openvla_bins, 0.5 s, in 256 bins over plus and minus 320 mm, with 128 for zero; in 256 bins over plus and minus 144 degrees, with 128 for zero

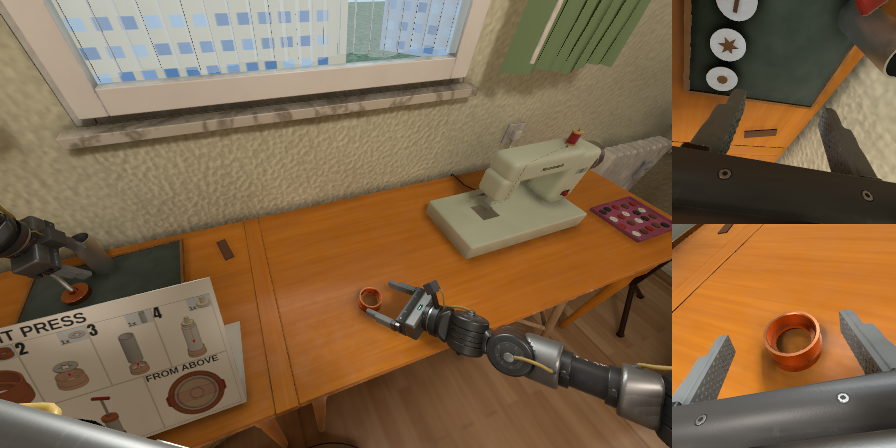R 121 192 711, -73 -16 67, 63 -54 56, 95. L -579 82 625, 7 39 92, -51 -78 37, 66. Base. Camera 1463, 2 -71 -71

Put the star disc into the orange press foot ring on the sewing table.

130 128 129 128 128 128 220 128 129 131 130 127 128 154 128 128 128
